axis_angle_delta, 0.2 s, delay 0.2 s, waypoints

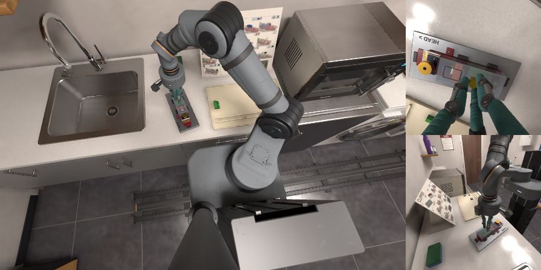R 472 213 80, 0 0 -100, 29 96 0, 16. Base. Camera -5 160 767, 36 -5 -93, -15 -99 0

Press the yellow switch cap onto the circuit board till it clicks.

position: 0.0 0.0 -1.0; rotation: -0.55 -0.28 0.79 0.3; gripper: 0.1
base: 0.0 0.0 0.0
